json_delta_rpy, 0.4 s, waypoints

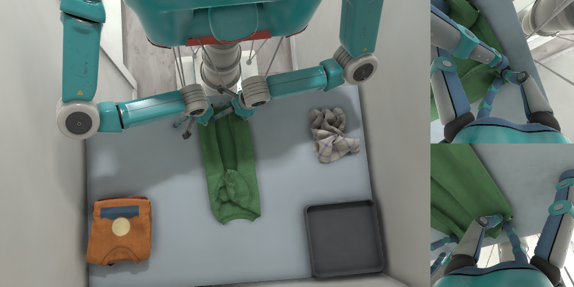R 250 -89 816, -1 9 -100, -96 -26 -2, 4, tips 0 -8 124, 96 0 108, 0 10 124, -96 0 108. L 244 34 815, 0 -12 -99, -97 -26 3, 3, tips 0 9 124, 96 0 109, 0 -8 123, -96 0 108. Base. Camera 493 -74 1932, -13 1 -99, 10 99 0

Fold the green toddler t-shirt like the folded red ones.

{"right": {"position": {"x": 2.8, "y": -0.6, "z": -2.6}, "rotation": {"roll": 0.0, "pitch": 0.0, "yaw": -0.2}, "grip": 0.00, "thumb": {"thumb_x": 0.0, "thumb_y": 21.6, "thumb_z": -14.2}, "index": {"index_x": -3.0, "index_y": 0.0, "index_z": 3.0}, "middle": {"middle_x": 0.0, "middle_y": -31.4, "middle_z": -22.5}, "ring": {"ring_x": 3.0, "ring_y": 0.0, "ring_z": 2.0}}, "left": {"position": {"x": 2.5, "y": 0.8, "z": -3.1}, "rotation": {"roll": 0.2, "pitch": 0.2, "yaw": 0.1}, "grip": 0.00, "thumb": {"thumb_x": 0.0, "thumb_y": -34.0, "thumb_z": -27.9}, "index": {"index_x": -5.0, "index_y": 0.0, "index_z": 4.0}, "middle": {"middle_x": 0.0, "middle_y": 40.3, "middle_z": -41.0}, "ring": {"ring_x": 5.1, "ring_y": 0.0, "ring_z": 4.1}}, "base": {"forward": 0.1, "left": 0.0, "turn_left": 0.0}}
